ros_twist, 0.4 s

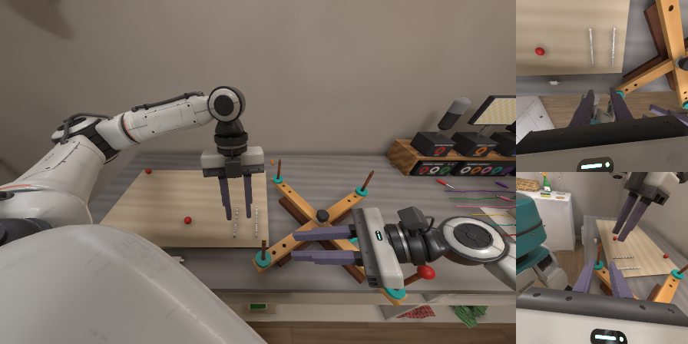R 341 84 160, -33 82 -47, 93 37 0, 35. L 329 245 165, -19 -17 -97, 67 -74 0, 38. Base. Head 36 40. Camera 139 50 527, 62 44 -64, 58 -81 0

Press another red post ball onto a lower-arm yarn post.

right_twist: {linear: {x: -0.051, y: 0.063, z: -0.027}, angular: {x: 0.00, y: 0.00, z: 0.00}}
right_gripper: {position: 0.034}
left_twist: {linear: {x: -0.054, y: 0.212, z: -0.085}, angular: {x: 0.00, y: 0.00, z: -0.21}}
left_gripper: {position: 0.038}
cmd_vel: {linear: {x: 0.000, y: 0.000}, angular: {z: 0.000}}
head: {pan: 0.00, tilt: 0.00}
